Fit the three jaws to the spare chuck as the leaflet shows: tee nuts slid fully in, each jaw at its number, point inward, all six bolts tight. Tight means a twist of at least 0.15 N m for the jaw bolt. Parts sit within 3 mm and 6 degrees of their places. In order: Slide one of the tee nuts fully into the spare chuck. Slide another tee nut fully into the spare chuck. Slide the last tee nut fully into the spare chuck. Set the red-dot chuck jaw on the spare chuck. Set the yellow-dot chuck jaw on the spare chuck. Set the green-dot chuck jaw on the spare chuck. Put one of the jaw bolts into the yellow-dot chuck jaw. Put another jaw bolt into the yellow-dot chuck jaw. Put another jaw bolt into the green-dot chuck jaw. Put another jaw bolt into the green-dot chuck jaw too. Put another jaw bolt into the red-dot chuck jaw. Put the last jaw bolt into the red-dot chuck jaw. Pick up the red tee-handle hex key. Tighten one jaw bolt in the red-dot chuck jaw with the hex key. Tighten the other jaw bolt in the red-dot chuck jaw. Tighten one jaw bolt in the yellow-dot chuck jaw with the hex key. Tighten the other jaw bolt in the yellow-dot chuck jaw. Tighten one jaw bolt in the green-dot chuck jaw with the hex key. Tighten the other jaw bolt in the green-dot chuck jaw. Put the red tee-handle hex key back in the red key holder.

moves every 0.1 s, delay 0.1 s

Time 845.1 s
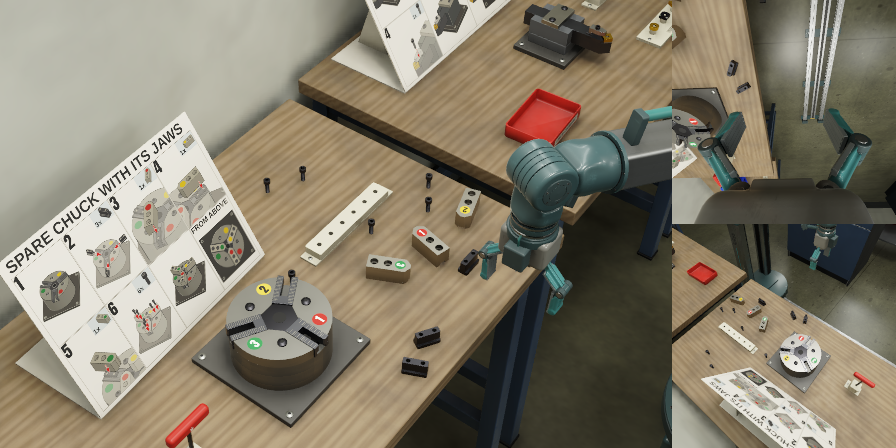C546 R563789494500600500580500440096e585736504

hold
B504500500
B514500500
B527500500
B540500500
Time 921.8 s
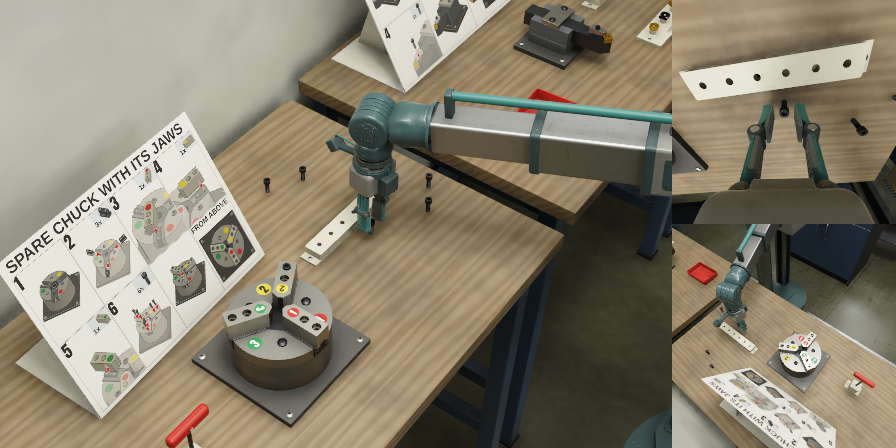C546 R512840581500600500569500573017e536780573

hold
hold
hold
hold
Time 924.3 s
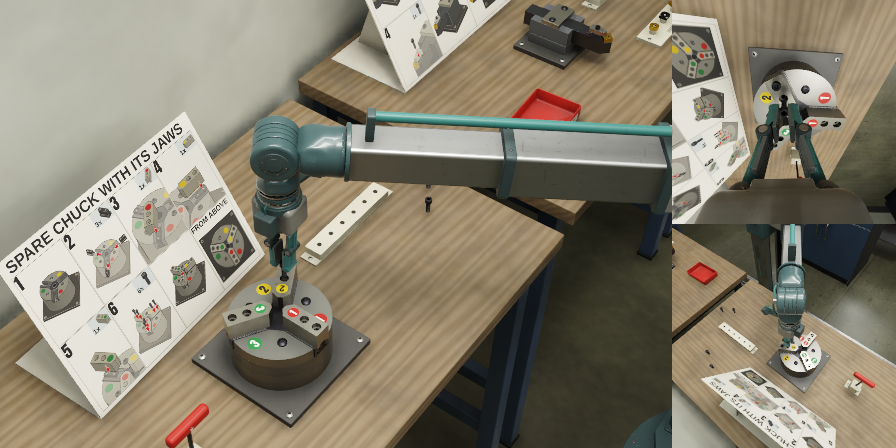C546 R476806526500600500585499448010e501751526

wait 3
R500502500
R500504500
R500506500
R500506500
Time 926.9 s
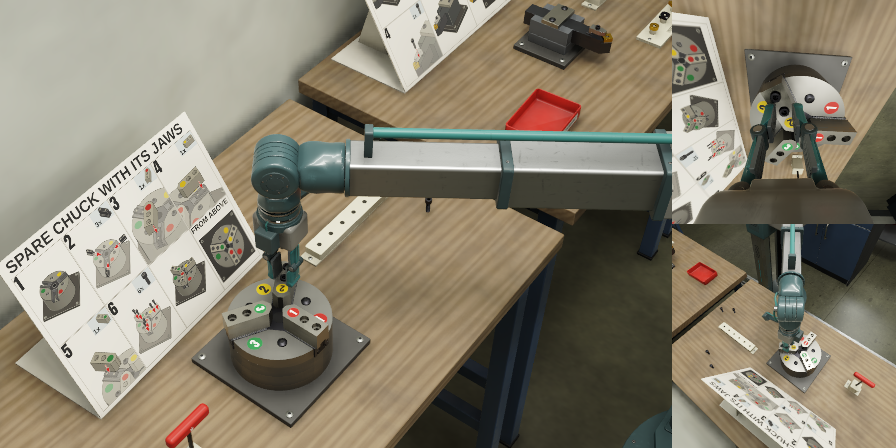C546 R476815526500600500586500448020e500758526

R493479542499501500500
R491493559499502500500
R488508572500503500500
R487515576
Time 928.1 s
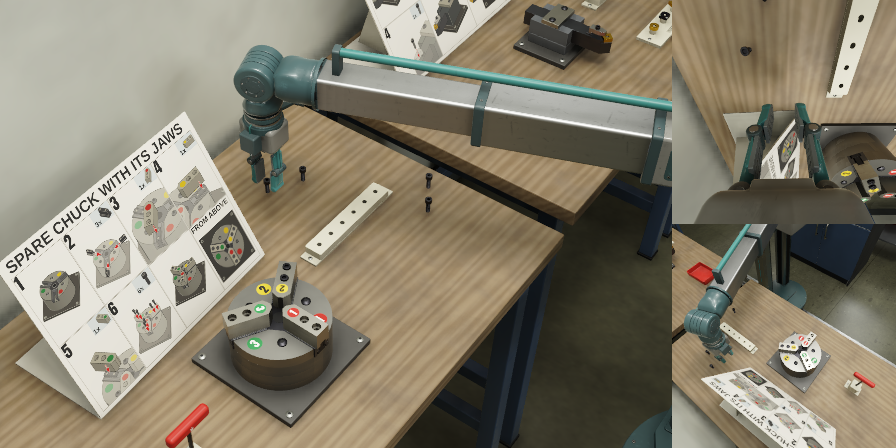C546 R465822593500600500581500442027e488766588

R493525545
R496526529500501500500
R498518513
hold
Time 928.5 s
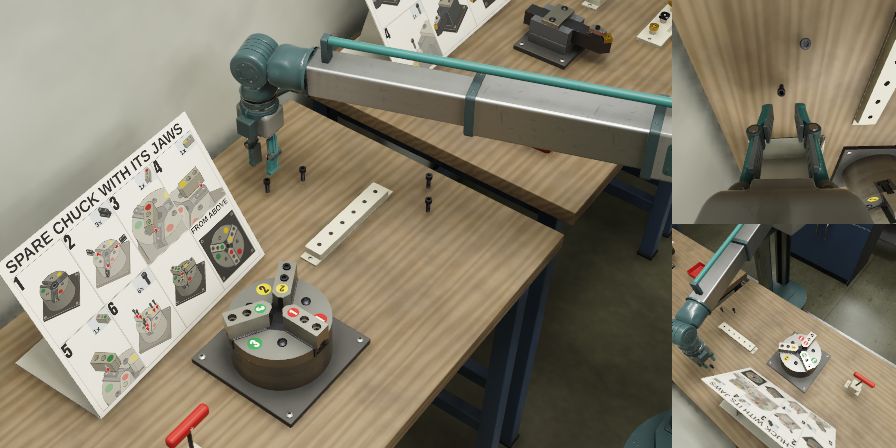C546 R463830607500600500581499441027e486771598

hold
R500501500
R500501500
hold
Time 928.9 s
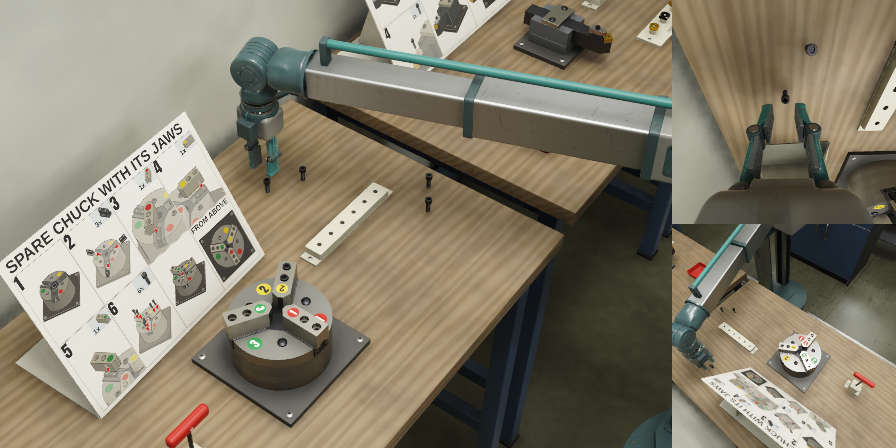C546 R463832608500600500580500440027e486774600

R501505500500494500500
R502513500500482500500
R502520500500477500500
R502522500500479500500
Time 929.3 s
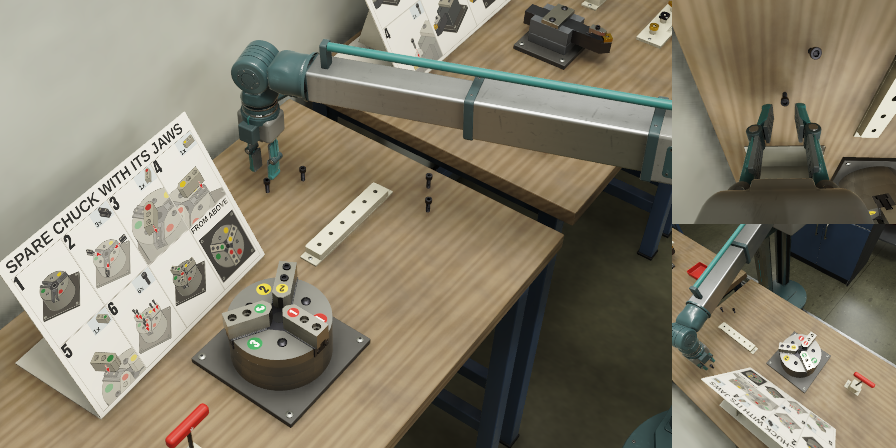C546 R463835608500600500588500453027e486777599

R501518500500487500500
hold
R500504500500497501472
hold
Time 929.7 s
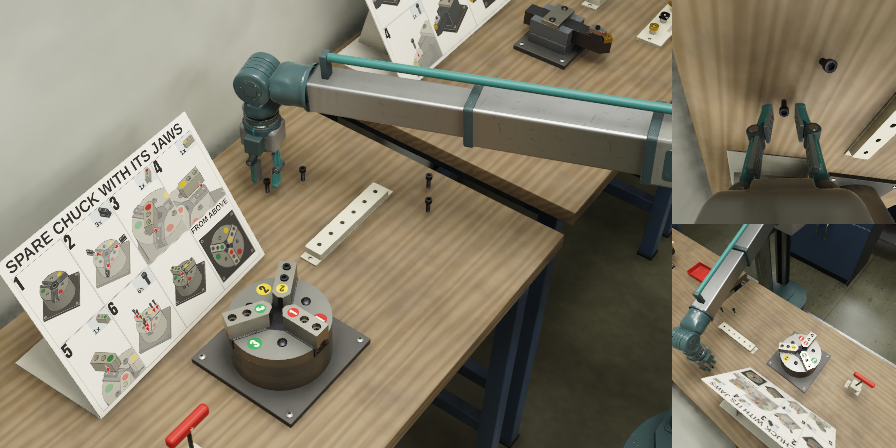C546 R463840608500600500593500463027e486781600

hold
hold
hold
hold
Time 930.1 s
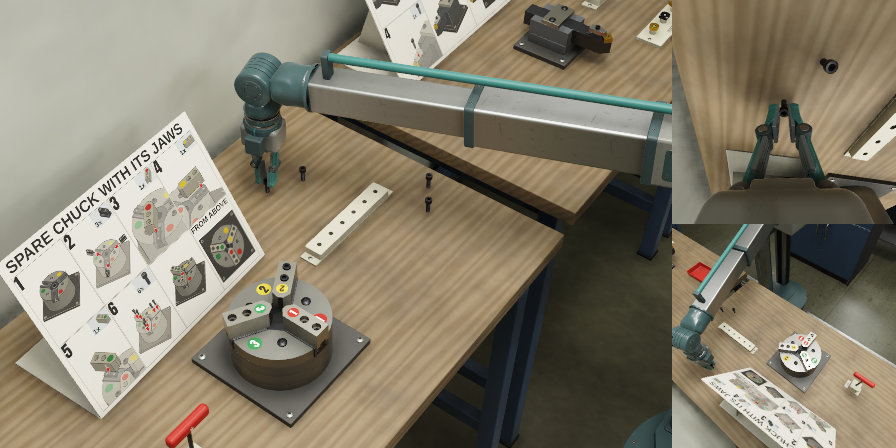C546 R463840608500600500593500464010e487781599

hold
hold
R502489492
R504478481500502500500
R508470462500508500500
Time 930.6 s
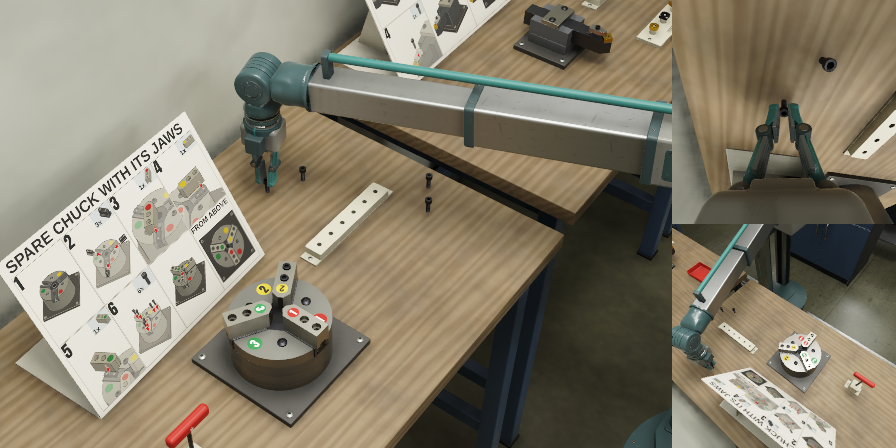C546 R464838607500600500593500464010e487780599

R512470446500515499500
R514473435500519499500
R515476431500521500500
R514476429500522500500
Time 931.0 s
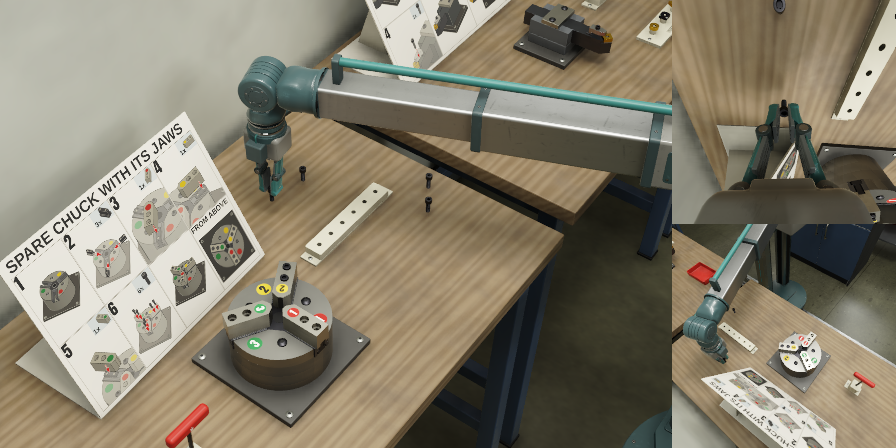C546 R468827586500600500584500446010e492770579

R514477429500522500500
R510477429500522500500
R506478428499522500500
R500477428499522500500
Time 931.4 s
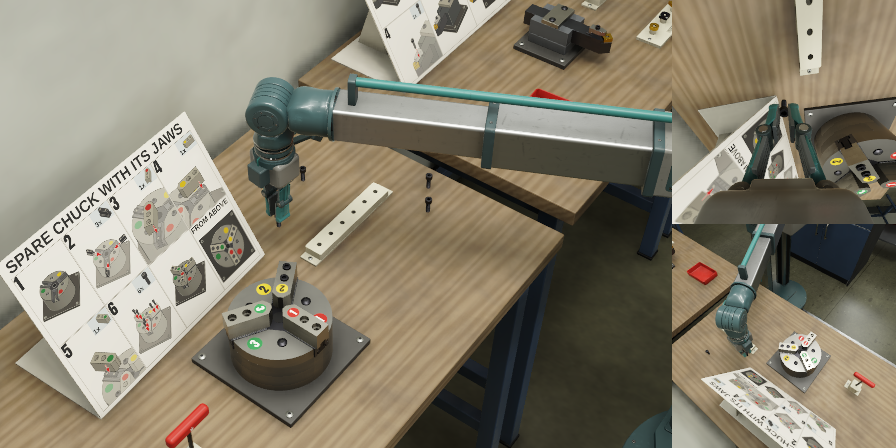C546 R472820562500600501568501426010e496762557

R495477428499522500500
R489478429500522500500
R486477430500522500500
R484478430500522500500
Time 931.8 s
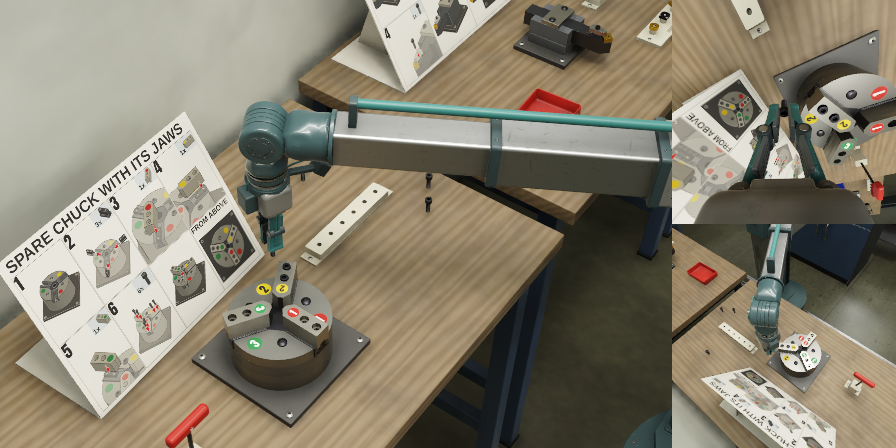C546 R470813541500600501549501413010e495757541

R484479431499521500500
R485482436499519500500
R486486444499517500500
R490495459500512500500
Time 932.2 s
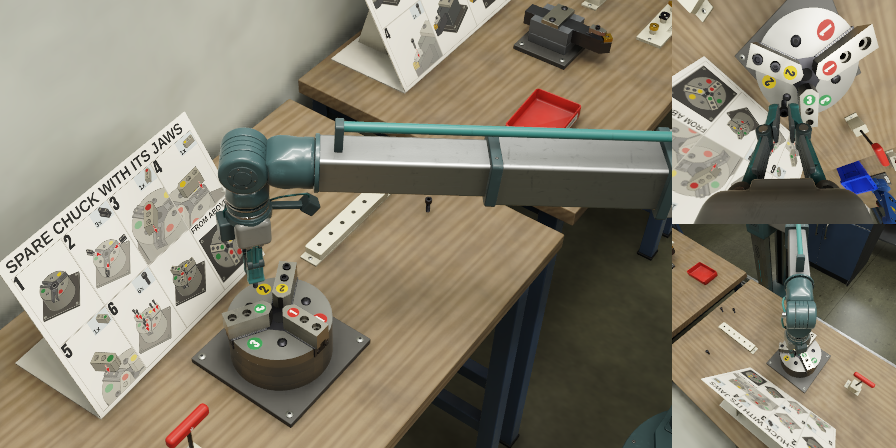C546 R464806518500600500527500404010e490751520

R493504473
R497506486
R499504494499501500500
hold
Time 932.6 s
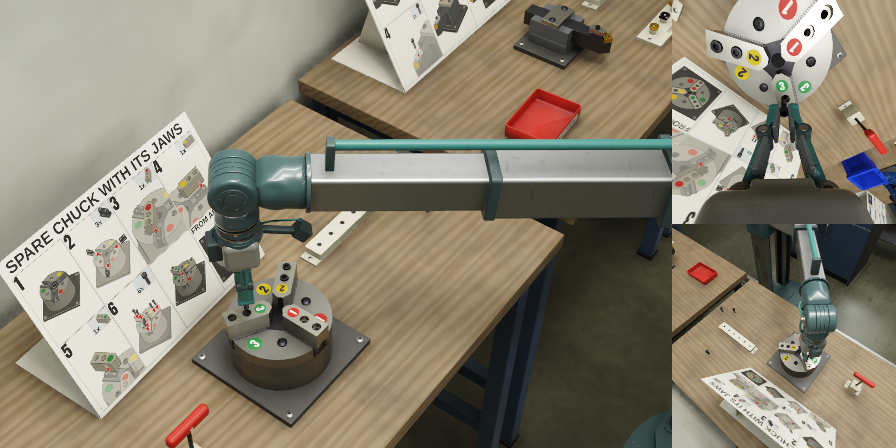C546 R462806509500600500519500402010e487751510

hold
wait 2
R499502500
R499504500
R499506500
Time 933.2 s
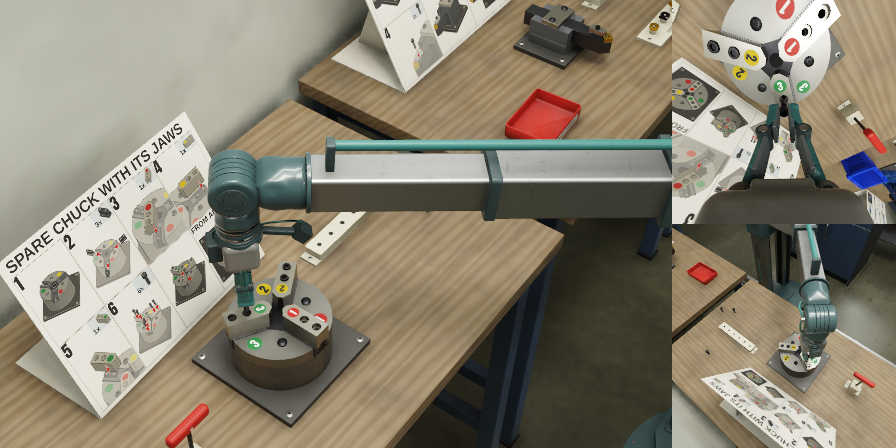C546 R462807509500600500519500402010e487751510

R500506500
R500507500
R500507500
R500507500
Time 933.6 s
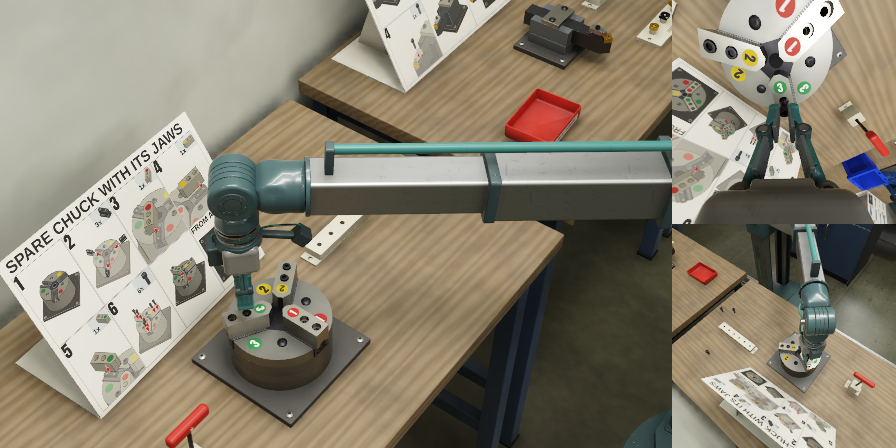C546 R462809509500600500519500402010e487753510

R500507500
R500508500
R500508500
R501508499
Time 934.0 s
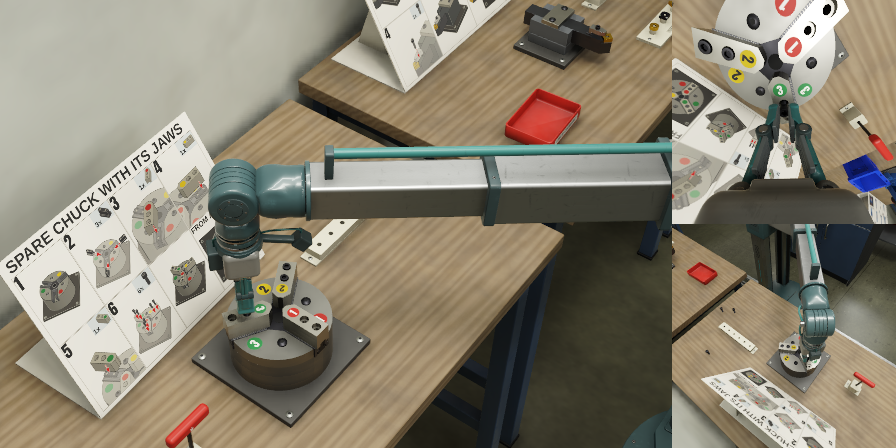C546 R462811509500600500519500402010e487755510

R501507499
R501507499
R500506500500500500510
R500504500
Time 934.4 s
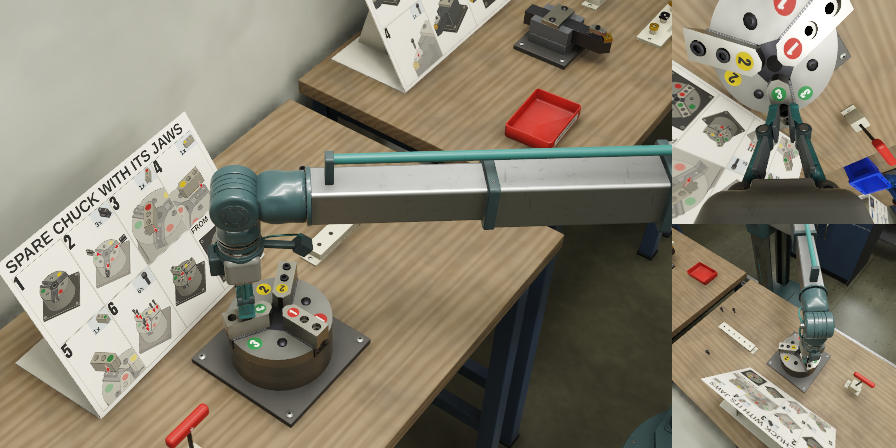C546 R462814508500600500519500402010e487758510

R500502500
hold
hold
hold
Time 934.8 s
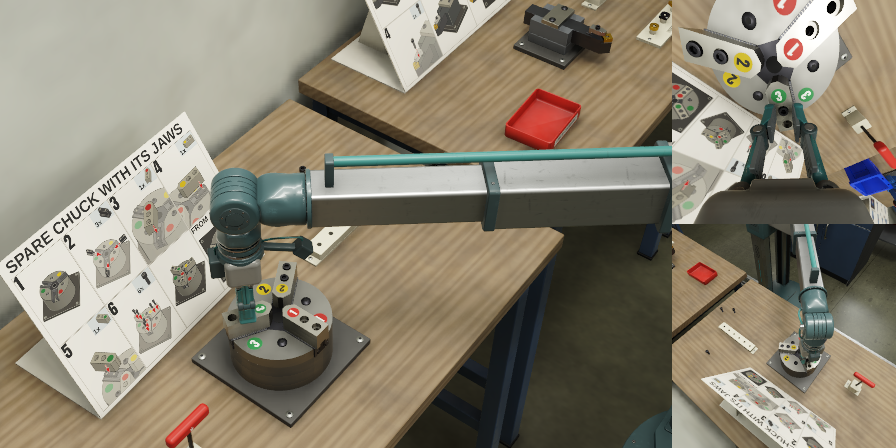C546 R462815508500600500519500402020e487758510

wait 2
R501486509500500500507
R503475521
R506477542
R510490560500501500500
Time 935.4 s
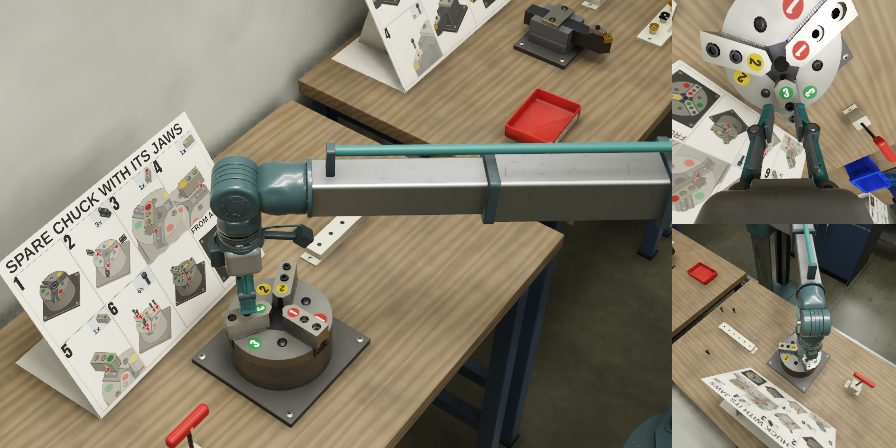C546 R463809514500600500519500402027e488753515

R511503572
R512510576
R512513577
R513514577501501500500
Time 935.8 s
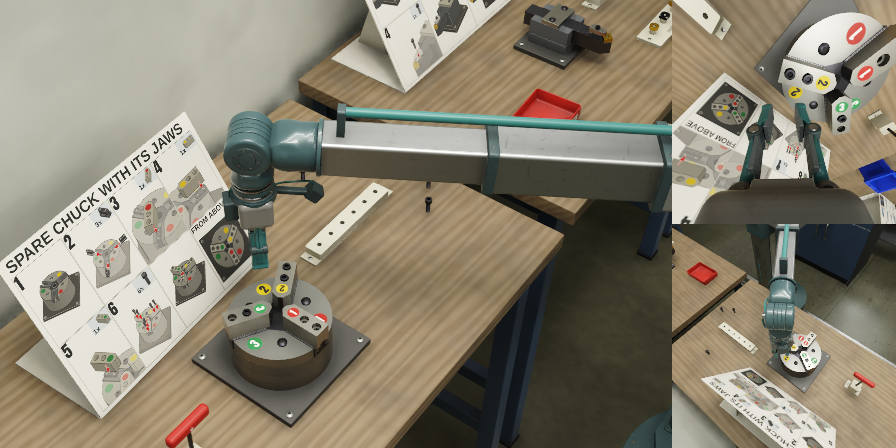C546 R467811539500600499518499402027e492755538

R512515577
R513515577
R512515577500501500500
R512514577
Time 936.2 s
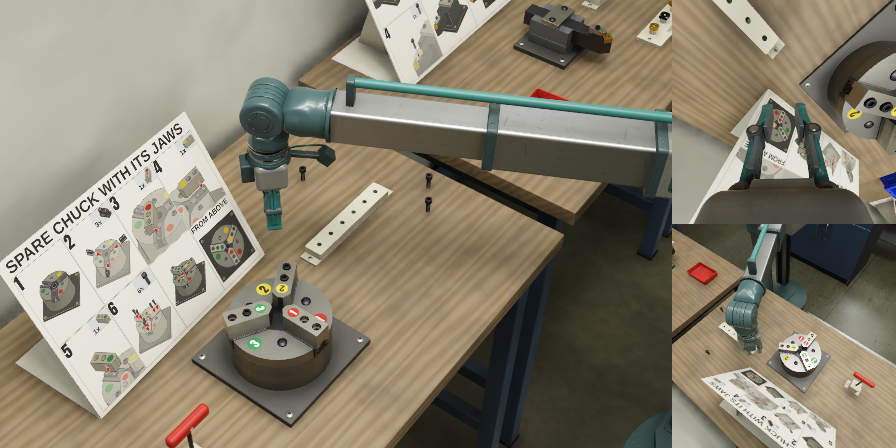C546 R471816565500600500517500401027e496759561

R512514577500501500500
R513515577
R513515577501501500500
R512516576
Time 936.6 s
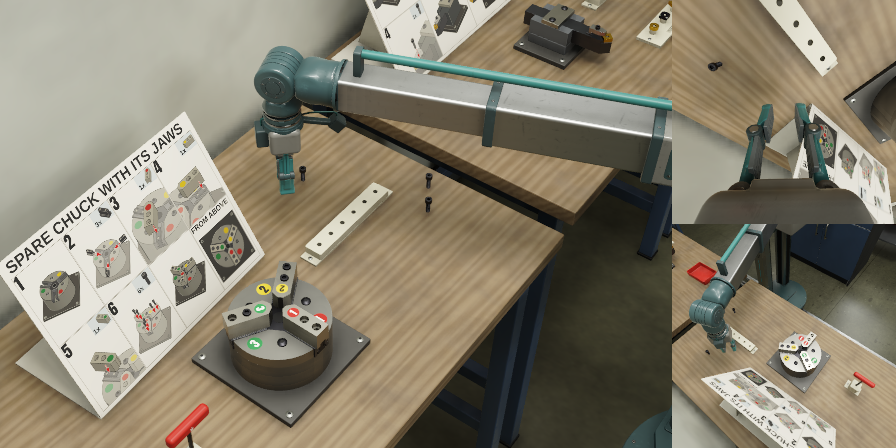C546 R475821592500600500516500401027e499764584

R511517570501501500500
R510520562500501500500
R507523545
R505524528
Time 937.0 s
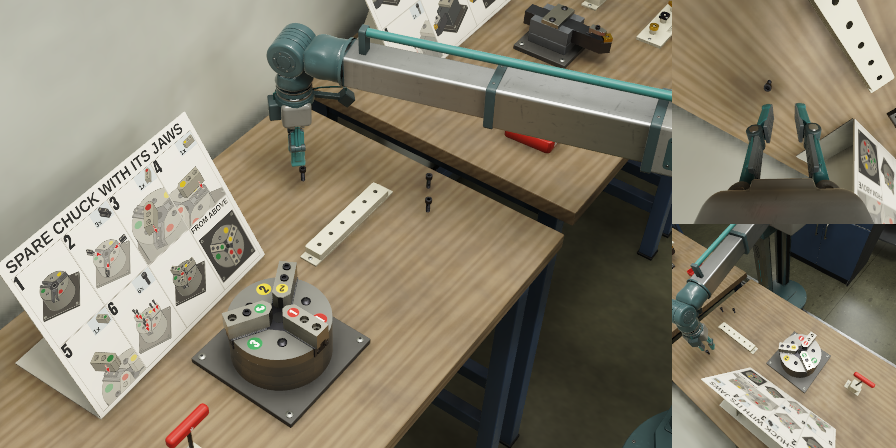C546 R479828613500600499515500401027e502770604

R502518513
R501509505
hold
hold
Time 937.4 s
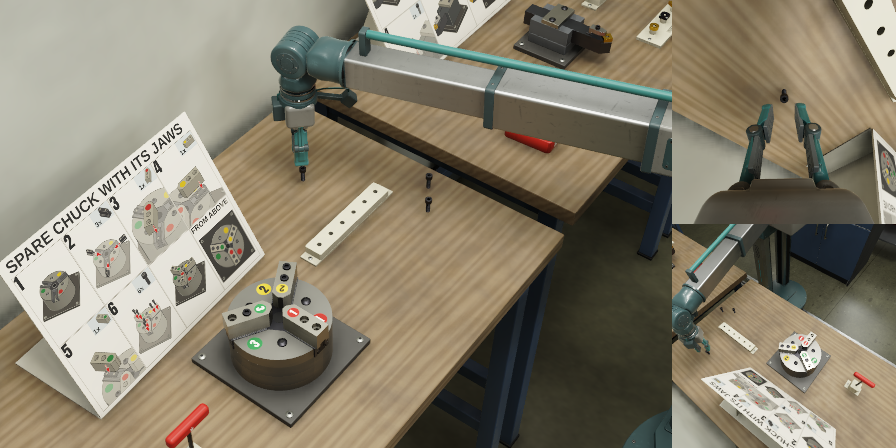C546 R479832617500600500515500401027e502774607

hold
R501509500500515500500
R502517500500528500500
R503522500500530500500
R502521500500523500500
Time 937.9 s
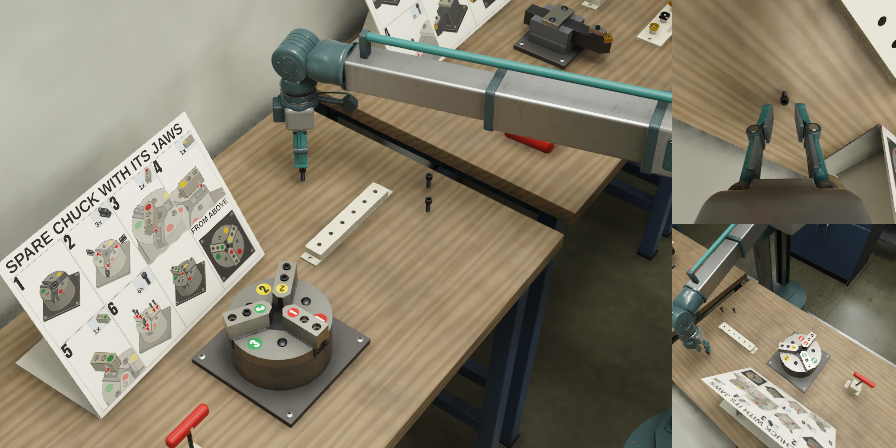C546 R480835617500600500496500400027e503778606

R501514500500513500500
R500507500500506500472
hold
hold
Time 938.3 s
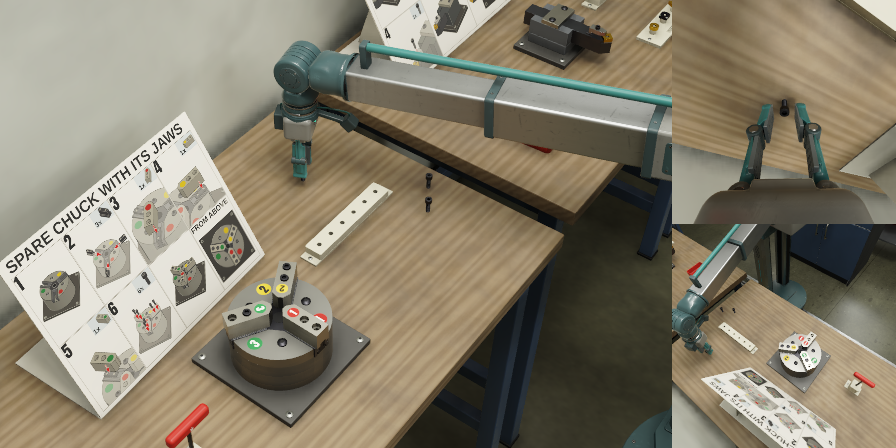C546 R480840617500600500480500402023e503781606

hold
hold
hold
hold
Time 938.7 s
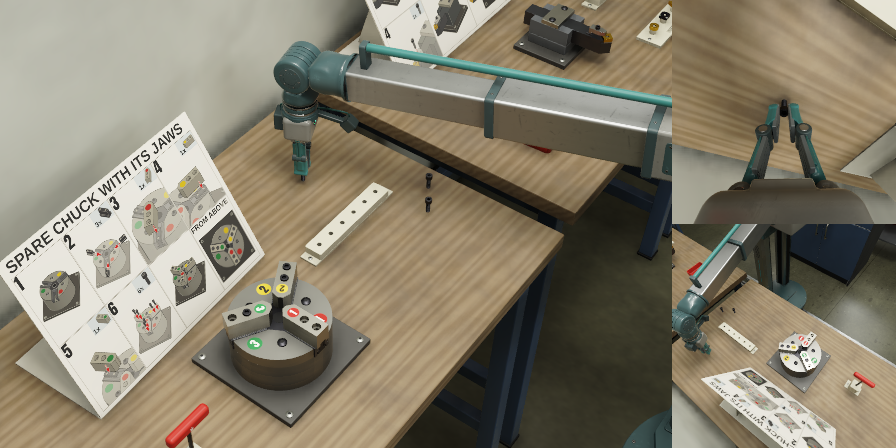C546 R480840617500600500480500402010e503781606

hold
R498489491
R496478480
R492471462500498500500
R489472447500495500500
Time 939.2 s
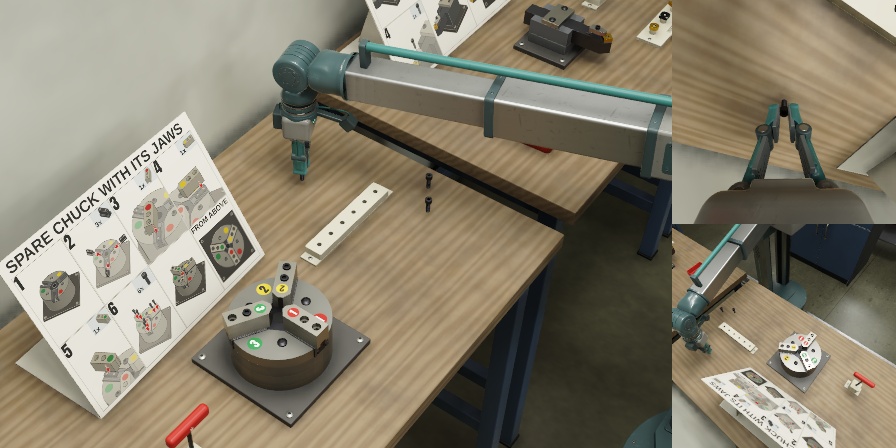C546 R479836613500600500480500402010e502776601

R486475436500493500500
R486478432500493500500
R485479430500493500500
R485479429500492500500
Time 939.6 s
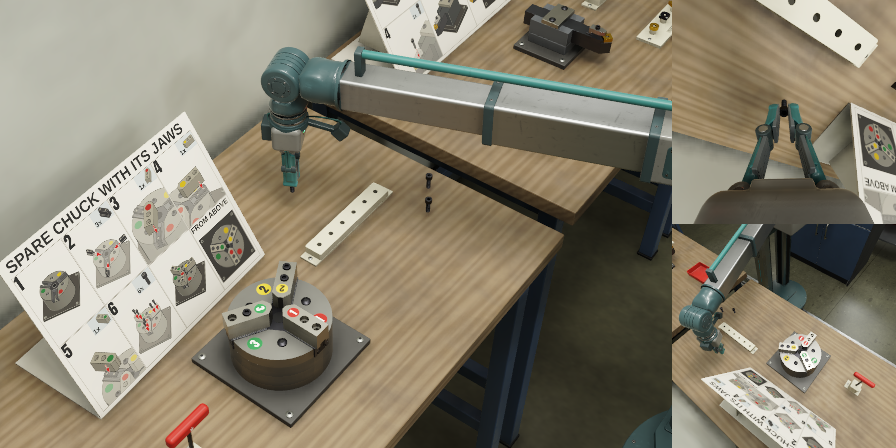C546 R475827592500600500488500401010e498768581

R485480429500492500500
R485480430500492500500
R485480430499493500500
R485479430499493500500
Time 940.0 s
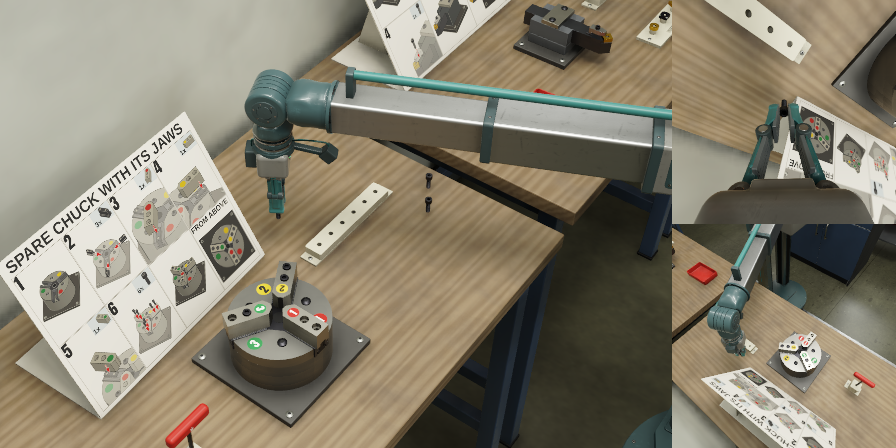C546 R470821571500600501496501400010e495764565

R485480430499493500500
R485480430500492500500
R485480430500492500500
R485479430500492500500
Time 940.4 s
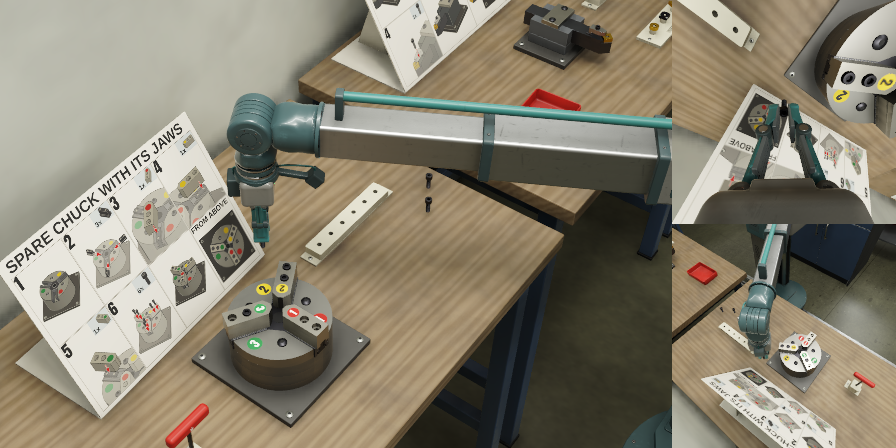C546 R465814547500600500504500400010e490758544

R486480430500493500500
R486481431499493500500
R487484437499493500500
R488489445499494500500
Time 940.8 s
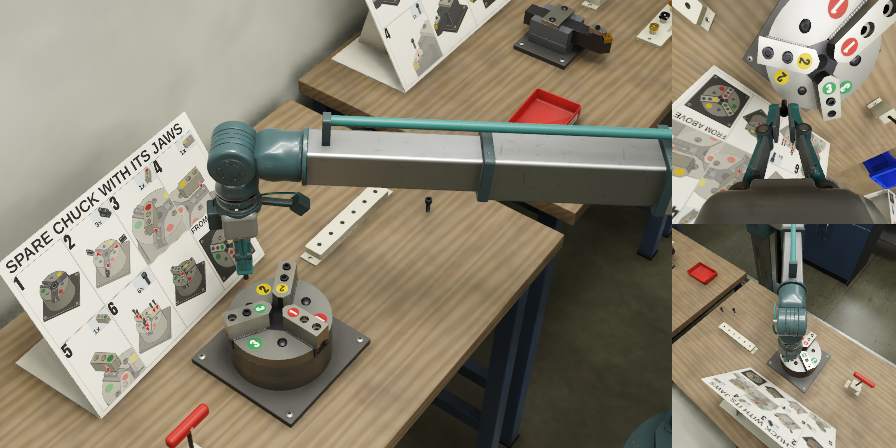C546 R459807520500600500514500401010e484750518

R492498460
R495505473500498500500
R497506487
hold
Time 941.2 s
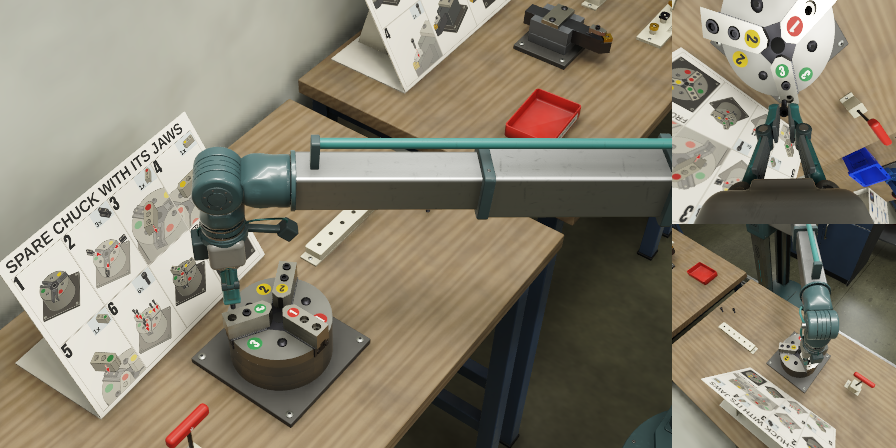C546 R457806507500600500519500402010e481751508

hold
hold
hold
R500502500
R500504500
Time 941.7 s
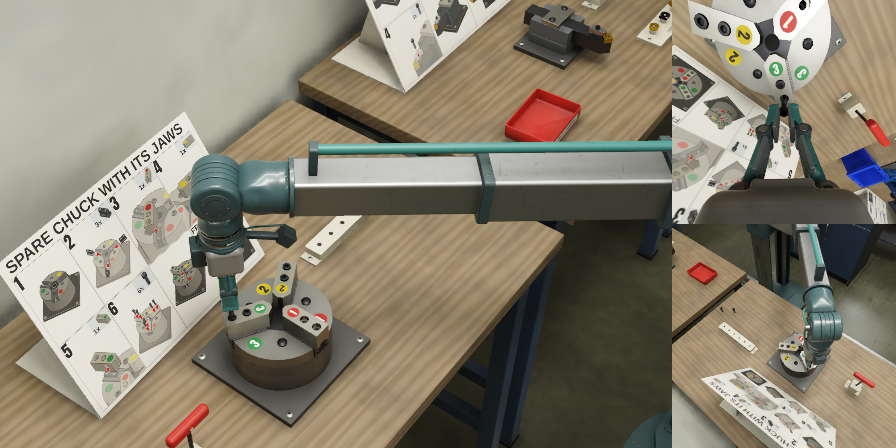C546 R456806506500600500519500402010e481751508

R500506499
R500507499
R500507500
R500507500
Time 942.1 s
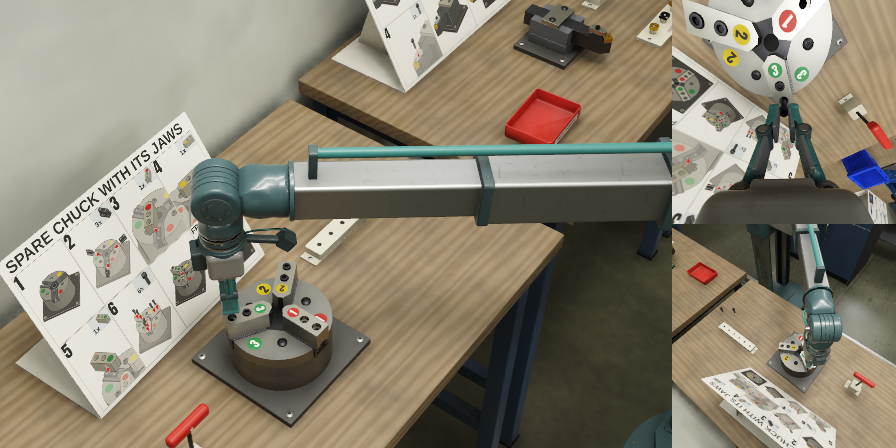C546 R456809506500600500519500402010e481753508

R500507500
R500507500
R500508500
R500508500
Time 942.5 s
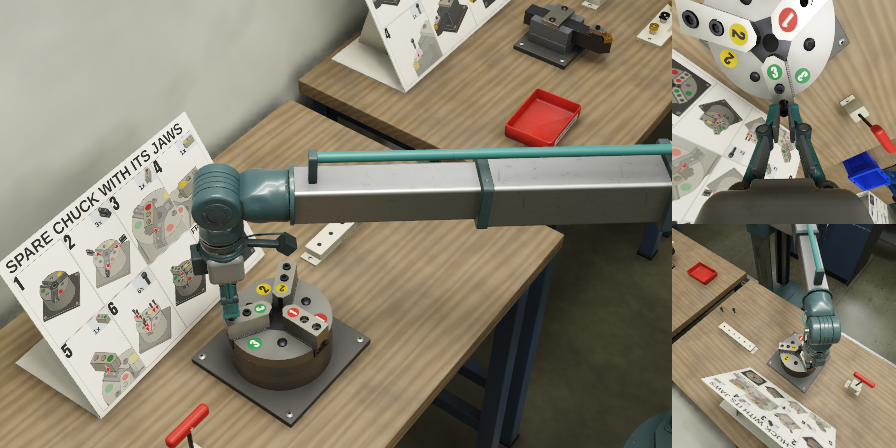C546 R456811506500600500519500402010e481755508

R501508500
R501507499
R501507499
R500506500500500500510
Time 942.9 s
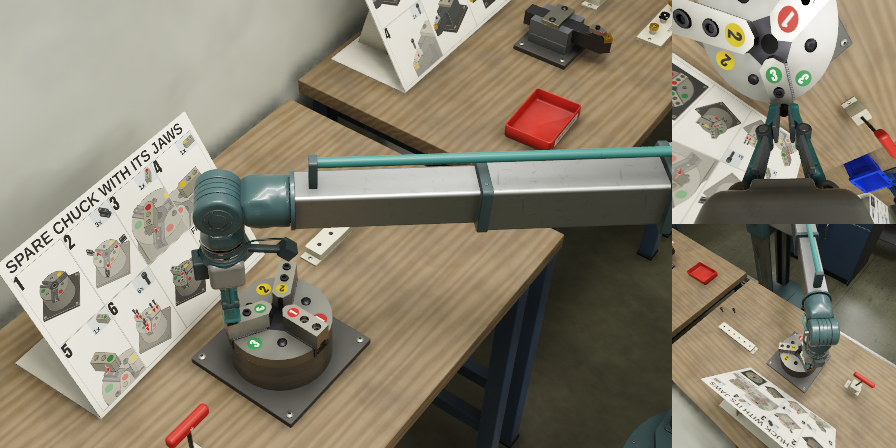C546 R456814506500600500519500402010e482757508

R500504500
hold
R500501500
hold
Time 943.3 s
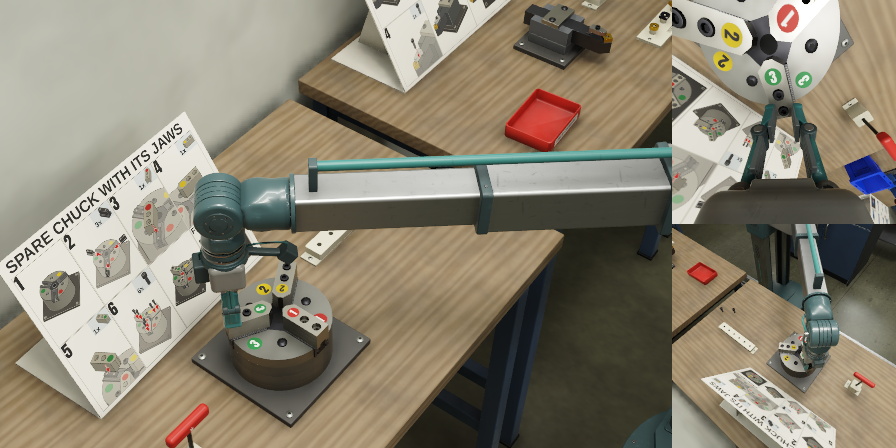C546 R456815506500600500519500402020e481758508

hold
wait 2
R507486505500501500507
R516474512500503500500
R533475526500508500500
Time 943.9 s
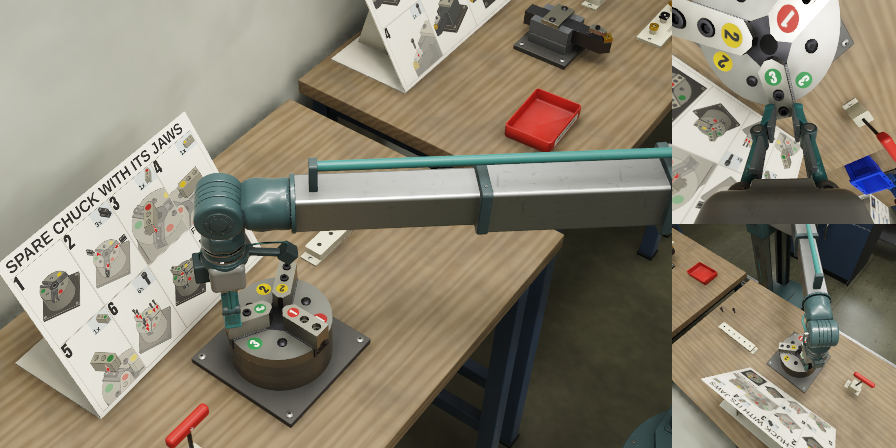C546 R457813507500600500518500402021e483755509

R549488537500512500500
R558502544500514500500
R562508547500515500500
R563511546500515500500
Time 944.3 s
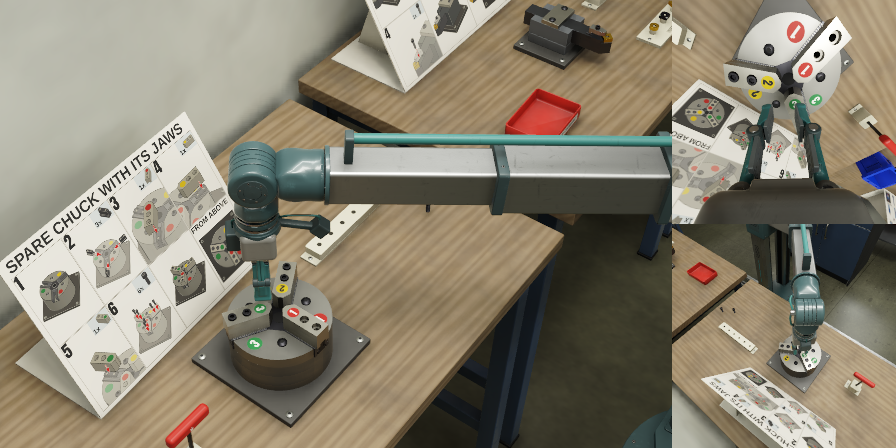C546 R473809519500600500505500400027e501753521

R562513547500515499500
R561513548500515499500
R560513550500516499500
R557513554500516500500
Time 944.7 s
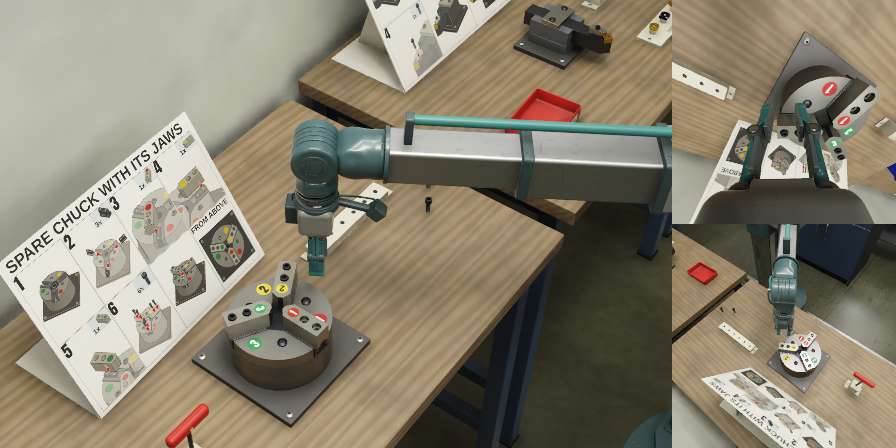C546 R494813535500600500487500401027e522757535

R554513557500515500500
R549513560501515500500
R546513563501515499500
R543513565501515499500
